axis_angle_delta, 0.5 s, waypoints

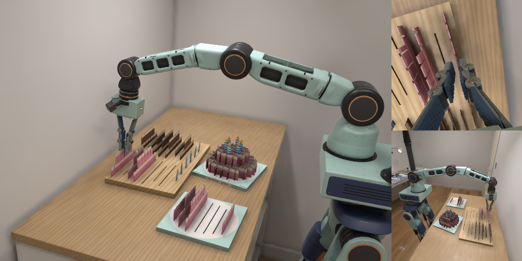R 751 -9 99, 8 0 -100, 100 -3 8, 10. Base. Camera 206 1111 669, 23 -90 -37, -96 -28 6

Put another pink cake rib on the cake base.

gripper: 0.0
base: 0.0 0.0 0.0
